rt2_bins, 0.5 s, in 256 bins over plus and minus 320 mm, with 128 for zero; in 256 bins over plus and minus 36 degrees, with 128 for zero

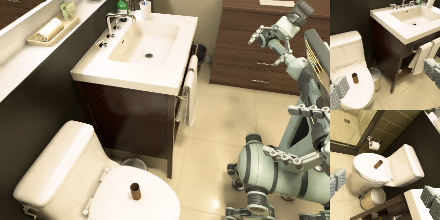R 335 -128 1112, 54 70 -47, 83 -37 41, 116. L 353 314 1184, 72 -51 -47, -45 -86 25, 116. Camera 537 691 1598, 15 -67 -73, -98 -22 0

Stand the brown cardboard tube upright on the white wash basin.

0 128 128 149 128 128 128 0 128 128 149 128 128 128 0
